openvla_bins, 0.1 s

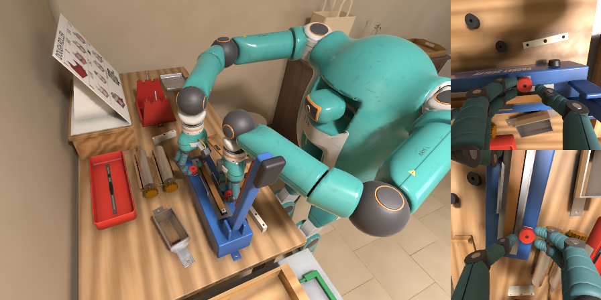R -99 50 751, -7 73 68, -79 37 -48, 27, tips 0 -23 146, 12 22 147, -12 22 146. L 11 120 685, -8 74 67, 26 66 -70, 28, tips 0 23 145, 12 -22 147, -12 -22 147. Base. Camera 654, 7 -74 -67

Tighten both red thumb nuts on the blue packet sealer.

128 128 128 129 126 126 55 128 128 128 128 128 128 128 128 128 128 128 128 128 125 126 57 128 128 128 128 128 128 128 128 128 128 128 128
